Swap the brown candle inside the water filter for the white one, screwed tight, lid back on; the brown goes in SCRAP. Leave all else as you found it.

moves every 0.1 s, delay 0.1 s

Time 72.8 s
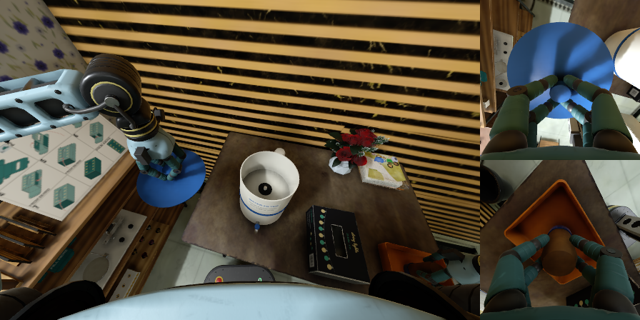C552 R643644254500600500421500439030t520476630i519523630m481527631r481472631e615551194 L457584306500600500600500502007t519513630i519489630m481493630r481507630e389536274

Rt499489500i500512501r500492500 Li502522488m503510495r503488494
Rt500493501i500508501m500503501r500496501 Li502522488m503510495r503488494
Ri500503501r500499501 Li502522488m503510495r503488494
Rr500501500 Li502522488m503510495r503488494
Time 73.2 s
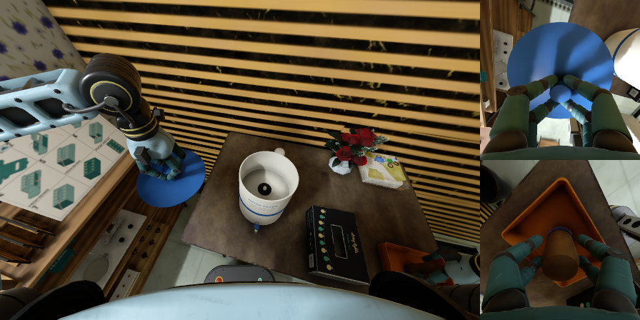C552 R643644254500600500421500439051t519466631i519534631m481534631r481465631e615551194 L457584306500600500600500502007t519513630i519489630m481493630r481507630e388536273

Rt500501500i500499500 Li502522488m503510495r503488494
Li502522488m503510495r503488494
Li502522488m503510496r503488494
Li502522488m503510496r503488494
Li502522488m503510495r503488494
Li502522488m503510495r503488494
Li502522488m503510495r503488494
R499498499t500494500i500506500m500506500r500494500 Li502522488m503510495r503488494
R499494499 Li502522488m503510495r503488494
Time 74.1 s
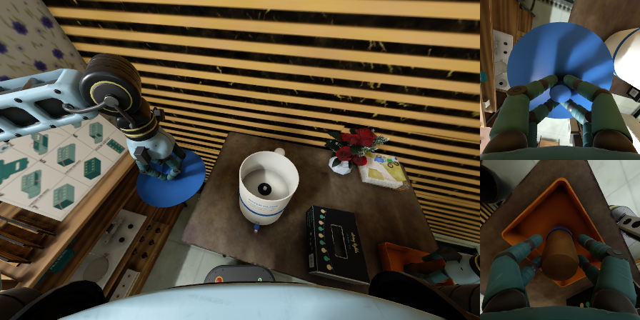C552 R643644254500600500421500439050t519467631i519533631m481533631r481467631e615551194 L457584306500600500600500502007t519513630i519489630m481493630r481507630e388536273

R499489499t500498500i500503500m500502500r500498500 Li502522488m503510495r503488494
R499485499 Li502522488m503510495r503488494
R499480500i500499500 Li502522488m503510495r503488494
R496468502e493493492 Li502522488m503510495r503488494
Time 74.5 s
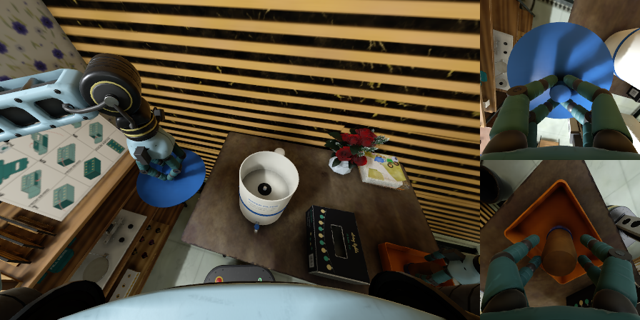C552 R643641254500600500421500439057t519464631i519537631m481536631r481463631e614550193 L457584306500600500600500502007t519513630i519489630m481493630r481507630e388536273

R492455505e491491490 Li502522488m503510495r503488494
R483443512e491491491 Li502522488m503510495r503488494
R473437520e494491494 Li502522488m503510495r503488494
R461439529 Li502522488m503510495r503488494
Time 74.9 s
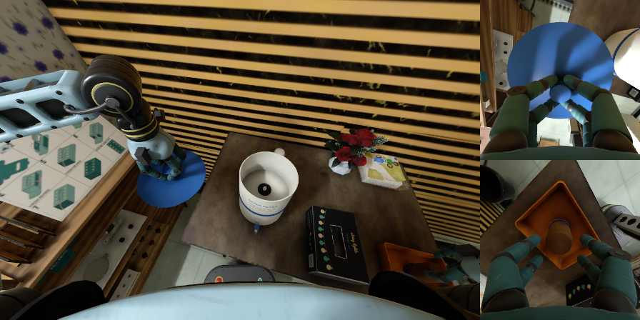C552 R640628256500600500420501439056t519464631i519537631m481536632r481464631e611547190 L457585306500600500600500502007t519513630i519489630m481493630r481507630e388537273

R451445536 Li502522488m503510495r503488494
R444454542 Li502522488m503510495r503488494
R440462545e523501529 Li502522488m503510496r503488494
R437467547e528503541 Li502522488m503510496r503488494
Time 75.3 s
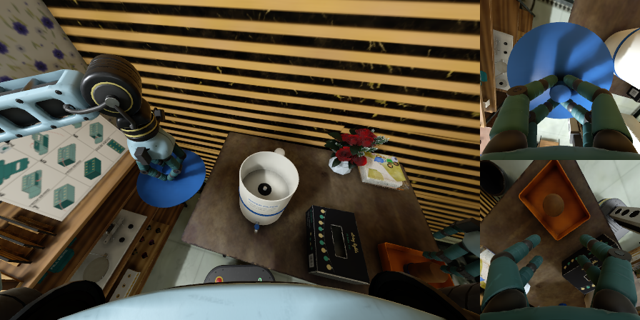C552 R626611268501600500421501439056t519464631i519537631m481536632r481464631e615545194 L457585306500600500600500502007t519513630i519489630m481493630r481507630e388536273

R436470548e531505551 Li502522488m503510495r503488494
R435472548e532507563 Li502522488m503510495r503488494
R435473549 Li502522488m503510495r503488494
R436474552 Li502522488m503510495r503488494
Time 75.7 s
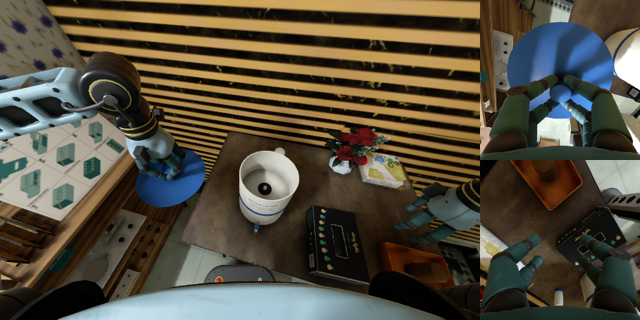C552 R607601283501600500421501439056t519464631i519537631m481536632r481464631e625546211 L457584306500600500600500502007t519513630i519489630m481493630r481507630e388536273

R438476555 Li502522488m503510495r503488494
R440479558 Li502522488m503510495r503488494
R442482561 Li502522488m503510495r503488494
R444485564 Li502522488m503510495r503488494
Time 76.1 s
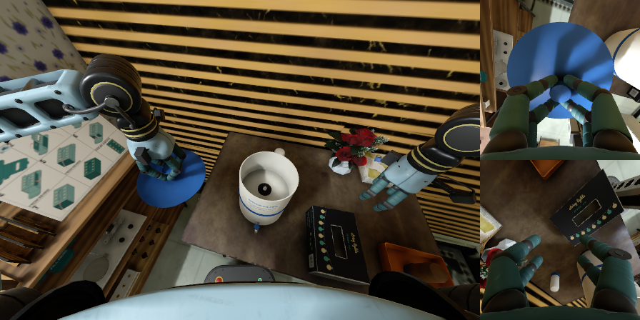C552 R589595300501600500421500439056t519464631i519537631m481536632r481464631e629549240 L457584306500600500600500502007t519513630i519489630m481493630r481507630e388536273

R447488567e478506594 Li502522488m503510495r503488494
R450492569e470503587 Li502522488m503510495r503488494
R452495571e463501581 Li502522488m503510495r503488494
R455497572e456500574 Li502522488m503510495r503488494
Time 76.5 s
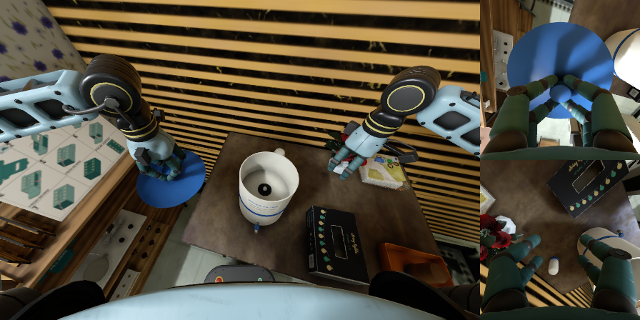C552 R574592320500600499421500439056t519464631i519536631m481536632r481464631e622551267 L457585306500600500600500502007t519513630i519489630m481493630r481507630e388536273

R456498573e450500568 Li502522488m503510495r503488494
R457501573e445499562 Li502522488m503510495r503488494
R457507572e440500556 Li502522488m503510495r503488494
R460520568e438502549 Li502522488m503510496r503488494
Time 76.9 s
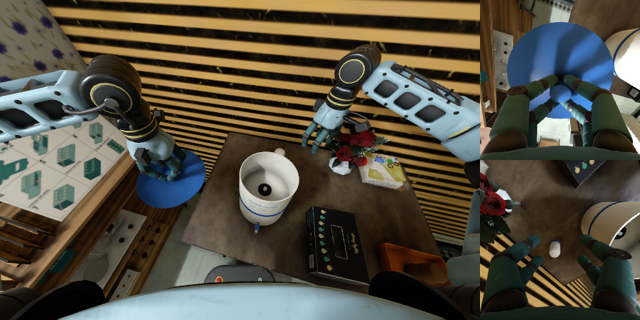C552 R561591343500600499421499439056t519464631i519536631m481536632r481464631e606550288 L457585306500600500600500502007t519513630i519489630m481493630r481507630e388536273

R464535562 Li502522488m503510496r503488494
R471552550 Li502522488m503510495r503488494
R479564537 Li502522488m503510495r503488494
R488569522 Li502522488m503510495r503488494
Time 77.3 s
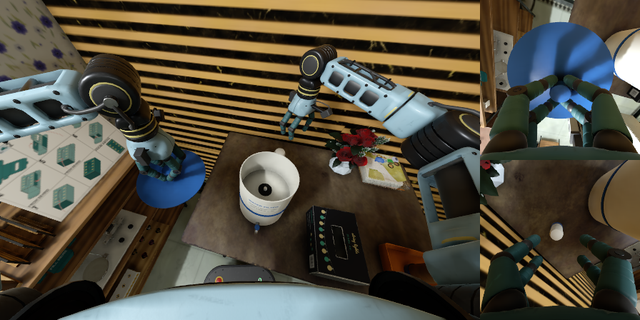C553 R550602362500600498421499439056t519464631i519536631m481536632r481464631e589554298 L457584306500600500600500502007t519513630i519489630m481493630r481507630e389536272

R494566511 Li502522488m503510495r503488494
R499553504 Li502522488m503510495r503488494
R500538501 Li502522488m503510495r503488494
R501522500 Li502522488m503510495r503488494
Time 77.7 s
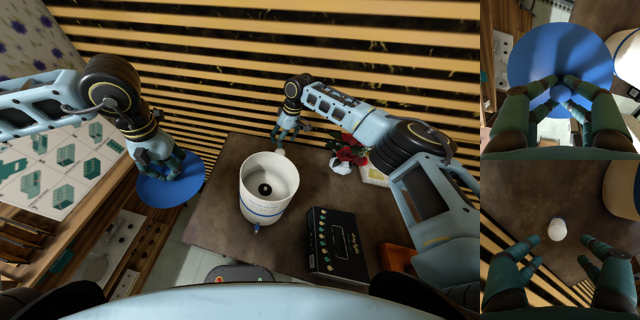C553 R548621366500600499421500439056t519464631i519536631m481536632r481464631e584561299 L457584306500600500600500502007t519513630i519489630m481493630r481507630e388536272

R500511499 Li502522488m503510495r503488494
Li502522488m503510495r503488494
Li502522488m503510495r503488494
Li502522488m503510495r503488494
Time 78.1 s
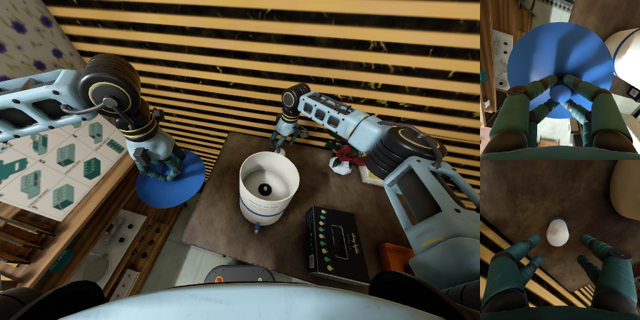C553 R547625366500600500421500439056t519464631i519536631m481536632r481464631e584563299 L457584306500600500600500502007t519513630i519489630m481493630r481507630e388536272

Li502522488m503510495r503488494
Li502522488m503510495r503488494
Li502522488m503510495r503488494
R502499498 Li502522488m503510495r503488494
Li502522488m503510496r503488494
Li502522488m503510496r503488494
Li502522488m503510495r503488494
